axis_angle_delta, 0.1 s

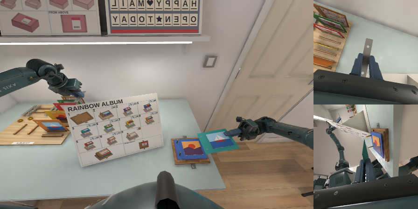R 450 -322 112, -21 96 -18, 3 -18 -98, 4. L 564 463 234, 48 7 -87, 18 -98 2, 18. Base. Head 4 39. Camera 115 6 558, 77 5 -63, 7 -100 0

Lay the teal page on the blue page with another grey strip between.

right position: 0.4 0.0 -0.4; rotation: -0.52 -0.35 -0.78 0.1; gripper: 0.0
left position: -2.8 -3.2 3.8; rotation: -0.19 0.76 -0.63 0.5; gripper: 0.9
base: 0.0 0.0 0.0
head: 0.0 -0.2
